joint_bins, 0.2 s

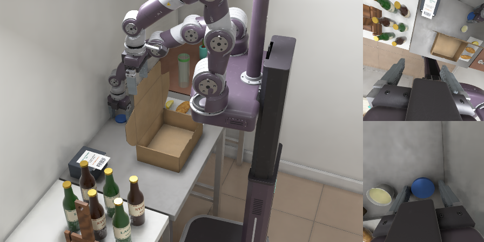R joints -6 103 5 33 0 39 -76, 550 -134 12, 0 0 -100, 99 -13 0, 76. L joints 8 -10 10 127 1 53 -9, 300 223 498, 0 -1 -100, 0 -100 1, 94. Torso joints 978. Base. Camera -228 1487 1443, 22 -74 -63, -96 -28 0

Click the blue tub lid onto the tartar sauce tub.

128 127 129 129 128 127 128 206 128 128 128 128 128 128 128 255 128 128 128 128
